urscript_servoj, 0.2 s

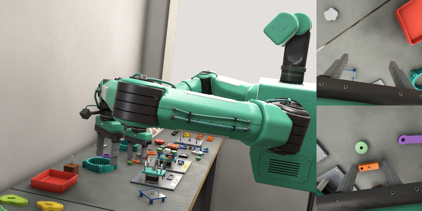R joints 96 43 -113 99 -88 71 -14, 596 -234 10, 0 0 -100, 94 -35 0, 56. L joints 99 39 -99 103 96 -85 -69, 578 162 128, 0 0 -100, 74 -67 0, 90. Torso joints 559. Base. Camera 156 1282 493, 23 -96 -15, -96 -25 10
servoj([1.6821, 0.7481, -1.9730, 1.7290, -1.5397, 1.2348, -0.2493]) # right
rq_move(125) # right
servoj([1.7349, 0.6746, -1.7268, 1.7977, 1.6809, -1.4854, -1.2003]) # left
rq_move(46) # left
set_torso([0.559])
set_base([0.000, 0.000, 0.0000])

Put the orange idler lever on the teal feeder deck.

servoj([1.6826, 0.7466, -1.9718, 1.7242, -1.5360, 1.2371, -0.2534]) # right
rq_move(166) # right
set_base([0.000, 0.000, 0.0005])
